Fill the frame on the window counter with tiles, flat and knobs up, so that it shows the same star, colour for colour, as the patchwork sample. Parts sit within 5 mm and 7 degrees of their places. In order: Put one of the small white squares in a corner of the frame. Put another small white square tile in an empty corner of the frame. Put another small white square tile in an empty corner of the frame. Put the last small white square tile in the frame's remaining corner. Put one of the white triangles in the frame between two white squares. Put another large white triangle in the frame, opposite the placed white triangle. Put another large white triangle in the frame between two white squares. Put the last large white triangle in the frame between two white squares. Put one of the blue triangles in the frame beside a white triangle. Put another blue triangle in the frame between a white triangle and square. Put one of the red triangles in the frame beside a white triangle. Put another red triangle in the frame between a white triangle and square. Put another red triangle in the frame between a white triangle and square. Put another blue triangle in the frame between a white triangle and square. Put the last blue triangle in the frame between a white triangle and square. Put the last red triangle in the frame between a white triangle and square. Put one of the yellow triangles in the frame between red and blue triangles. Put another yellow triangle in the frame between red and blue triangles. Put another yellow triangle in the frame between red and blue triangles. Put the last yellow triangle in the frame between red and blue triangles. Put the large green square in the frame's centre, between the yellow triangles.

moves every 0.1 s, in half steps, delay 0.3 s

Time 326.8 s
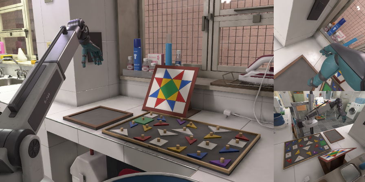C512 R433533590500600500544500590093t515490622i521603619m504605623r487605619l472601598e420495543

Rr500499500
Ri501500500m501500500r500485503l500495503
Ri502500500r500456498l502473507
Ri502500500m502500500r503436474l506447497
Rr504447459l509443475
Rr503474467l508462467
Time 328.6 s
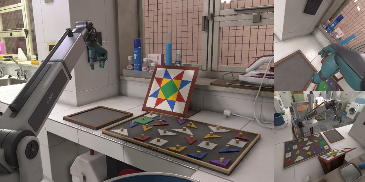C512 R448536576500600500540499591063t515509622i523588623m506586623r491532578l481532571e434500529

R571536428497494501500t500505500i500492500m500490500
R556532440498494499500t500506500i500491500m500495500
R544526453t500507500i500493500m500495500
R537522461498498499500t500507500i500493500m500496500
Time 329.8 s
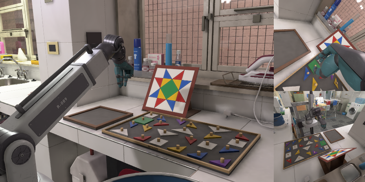C512 R481555540500600500532500595023t516528622i523566623m506566623r491532578l481532571e462517496

R533526460
R533528460500498500500
R533528460500498500500
R533528460498498499500
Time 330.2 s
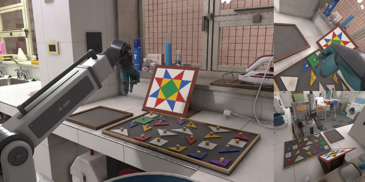C512 R488560531500600500530500595022t516528622i523566623m506566623r491532578l481532571e467522488

R533528460498496499500
R532530460
R532530460500498500500
R532530460500498500500
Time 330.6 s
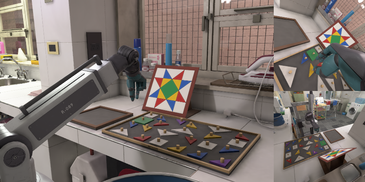C512 R495567522500600500527500596022t516528622i523566623m506566623r491532578l481532571e474527480

R532530460498498499500
R530530459498496499500
R530532459
R530532459500498500500
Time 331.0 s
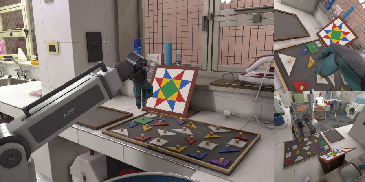C512 R502574512500600500526500597022t516528622i523566623m506566623r491532578l481532571e479533472

R530532457500498500500
R538544447498496499500
R543552438498496499500
R539540441500496500500
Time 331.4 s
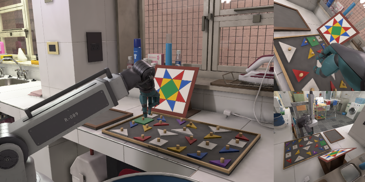C512 R508581502500600501523499597022t516528622i523566623m506566623r491532578l481532571e485539464

R531520453498496499500
R520508469
R512506481
R507504492
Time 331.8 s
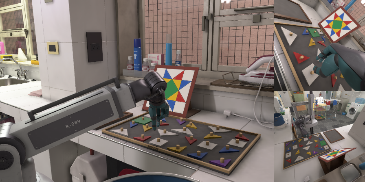C512 R516589490500600501520499598022t516528622i523566623m506566623r491532578l481532571e492546454

hold
hold
hold
hold
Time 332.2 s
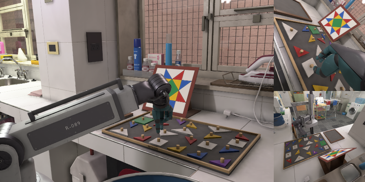C512 R518590487500600500520500598022t516529622i523566623m506566623r491532578l481532571e493546452

hold
R501502504
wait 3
R500526500
R501548498
R503542499
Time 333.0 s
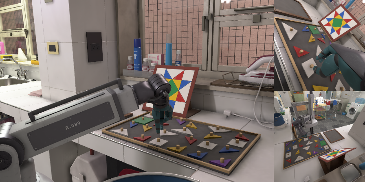C512 R518590487500600500520500598022t516529622i523566623m506566623r491532578l481532571e493546452

R502526501t499503500i500496500m500498500
R499518502t499506500i500493499m500495500
R499514502t500506500m500495500
R501508503t500506500i500495499m500495500
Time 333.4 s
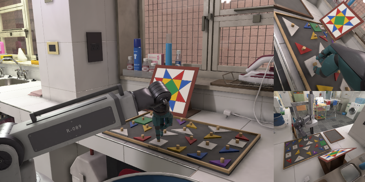C512 R518598487500600500520500598022t516529622i523566623m506566623r491532578l481532571e493553452

Rt500505500i500496499m500495500
Rt500500499i500499500m500495500
Ri500501500m500495500
Rt500503499m500499499
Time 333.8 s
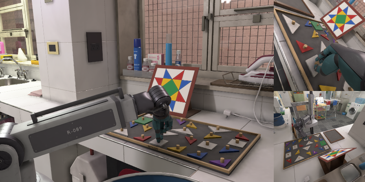C512 R518600487500600500520500598009t515535623i524559622m506560623r491532578l481532571e493555452

Rt501508498i500499500m500499499r500499498l501500498
Rr501499496l502500497
Ri500498499r501499496l502499496
Rt500504499i499497499m500498499r500499496l502499496
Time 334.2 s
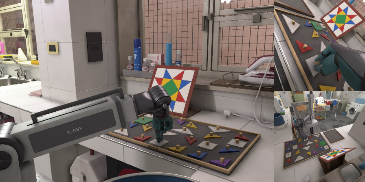C512 R518600487500600500520500598007t515536622i524559622m506556623r491532578l481532571e493555452

Rr500499496
R499498502r500499496l501500498
R499484502
R501468503
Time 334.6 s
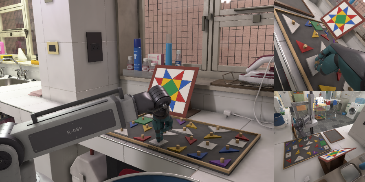C512 R518600487500600500520500598005t515537622i524559622m506556623r492530574l483531566e493555452

R498460506
R494462513
R485472527499498502500
R476482543
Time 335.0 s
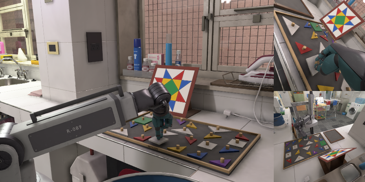C512 R518595487500600500520500598005t515537622i523559622m506556623r492530571l483531564e493550452

R464492560502498501500
R454500574
R445502583500498500500
R439500588r500500497l501500499
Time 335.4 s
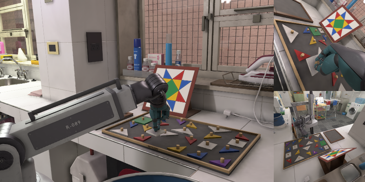C512 R513590494500600499519501598005t515537622i523559622m506556623r492530571l483531564e489546459

R435500587502498501500
R431500585502498501500
R430500583
R429500580502498501500
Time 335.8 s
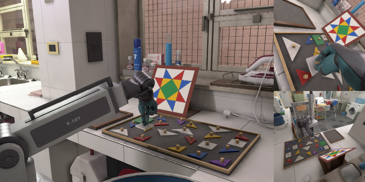C512 R501590512500600499518501598005t515537622i523559622m506556623r492530570l483531563e478546474

R425500577502496501500
R424500577
R420500574502498501500
R419500571
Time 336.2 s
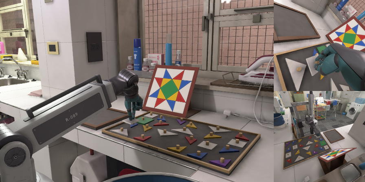C512 R485590530500600499516501599005t515537622i523559622m506556623r492530570l483531562e465546488

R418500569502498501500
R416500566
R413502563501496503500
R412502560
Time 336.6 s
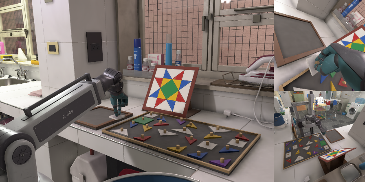C512 R467590546501600499515500599005t515537622i523559622m506556623r492530570l483531562e451546501

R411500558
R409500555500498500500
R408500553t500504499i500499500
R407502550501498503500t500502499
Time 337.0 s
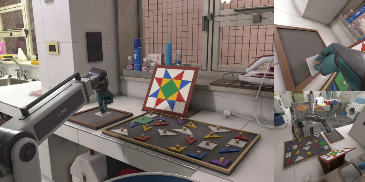C512 R447590560500600500513500599005t515537622i523559622m506556623r492530570l483531562e435546512

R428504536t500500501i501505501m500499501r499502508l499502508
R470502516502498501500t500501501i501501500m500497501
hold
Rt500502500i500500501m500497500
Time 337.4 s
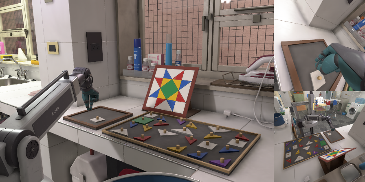C512 R426590571500600499512501599000t515542620i523557622m506555622r492530570l483531563e420546521

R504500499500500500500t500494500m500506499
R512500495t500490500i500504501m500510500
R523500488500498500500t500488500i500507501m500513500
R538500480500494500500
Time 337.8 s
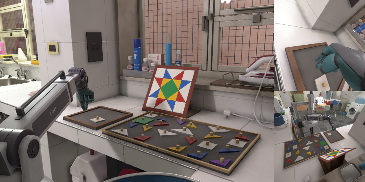C512 R424590572501600500511500599000t515542622i524559622m506552623r491532578l481532570e420546521

R550502474499494502500
R555508471499494502500i500501500
R555514471500492500500
R548518475500494500500
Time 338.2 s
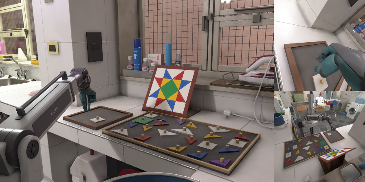C512 R430590569501600500508500600020t515530622i524566623m506566623r491532578l481532570e426547518

R538518480500496500500
R527516487
R517512493
hold
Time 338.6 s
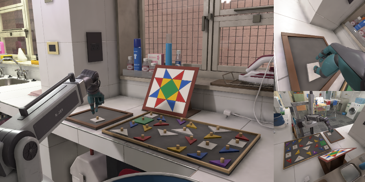C512 R441594563500600500504500600022t515530622i524566623m506566623r491532578l481532570e435550512

R502500501500498500500
hold
hold
hold
